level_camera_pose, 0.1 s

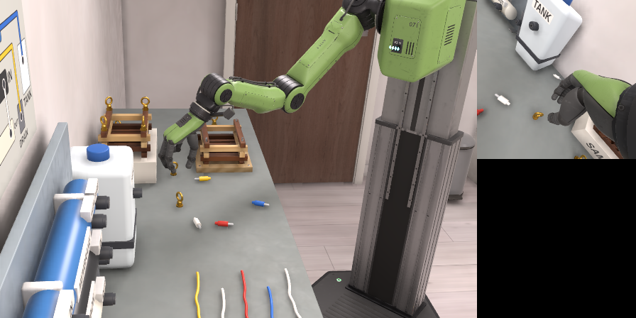R -123 663 1325, -1 100 1, -89 0 -45, 30, tips 15 24 125, 24 69 126, 6 69 126, -10 40 66. Base. Camera 784, 2 43 90, 100 -5 0
R469666581499600501411500455030t500500500i500500500m500500500r500500500 B500500500

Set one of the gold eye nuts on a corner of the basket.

R469672581499600501411499455030i500501500m499500500
